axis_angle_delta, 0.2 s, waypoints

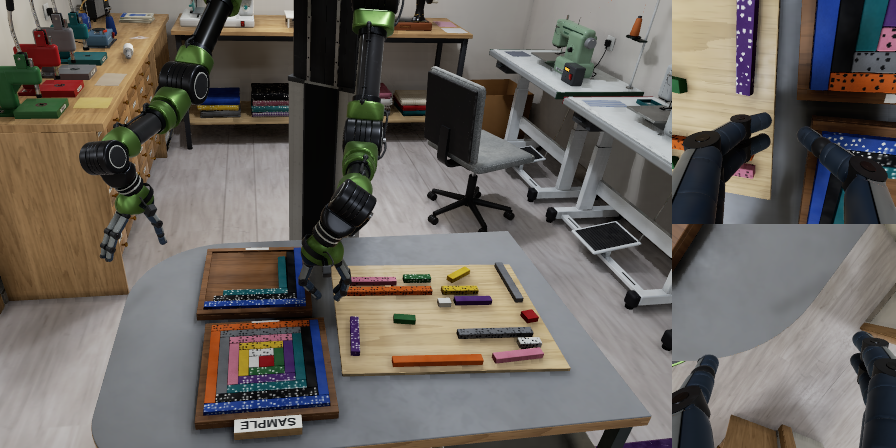R 685 -99 97, 20 2 -98, 96 -22 19, 126, tips 0 -75 146, 12 74 147, -12 74 147. L 590 366 75, -7 10 -99, 49 -86 -13, 25, tips 0 21 145, 12 -21 147, -12 -20 146. Base. Camera 1437 773 828, -77 -36 -52, -45 89 4

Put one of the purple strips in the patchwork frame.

right position: 0.0 0.0 0.0
left position: 2.5 6.4 -1.1; rotation: -0.75 -0.49 -0.45 5.6; gripper: 2.5; thumb: 0.0 -0.1 0.0; index: 0.0 0.0 0.0; middle: 0.0 0.0 0.0
base: 0.0 0.0 0.0
